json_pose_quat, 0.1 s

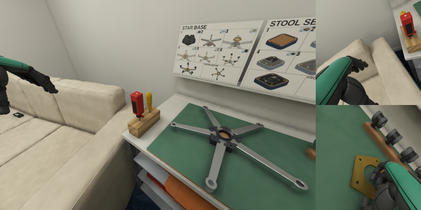R 188 -672 16, -1 1 -100, 96 -28 -1, 25, tips 17 19 106, 16 74 108, 6 43 74, -10 40 66, -22 39 60. L 457 363 285, 0 -1 -100, -98 20 0, 96, tips 15 12 123, 21 -106 124, 4 -106 125, -13 -107 122, -28 -104 102. Base. Head 0 20. Camera 192 0 433, 84 0 -54, 0 -100 0
{"right": {"position": [0.188, -0.672, 0.016], "rotation": [0.004, -0.799, -0.601, 0.001], "gripper": 0.025, "thumb": [0.017, 0.019, 0.106], "index": [0.016, 0.074, 0.108], "middle": [0.006, 0.043, 0.074], "ring": [-0.010, 0.040, 0.066], "little": [-0.022, 0.039, 0.060]}, "left": {"position": [0.457, 0.363, 0.285], "rotation": [0.004, 0.634, -0.773, 0.002], "gripper": 0.096, "thumb": [0.015, 0.012, 0.123], "index": [0.021, -0.106, 0.124], "middle": [0.004, -0.106, 0.125], "ring": [-0.013, -0.107, 0.122], "little": [-0.028, -0.104, 0.102]}, "base": [0.000, 0.000, 0.000], "head": [0.001, 0.352]}

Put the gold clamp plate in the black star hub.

{"right": {"position": [0.188, -0.672, 0.007], "rotation": [0.002, -0.795, -0.607, 0.002], "index": [0.016, 0.075, 0.108]}}
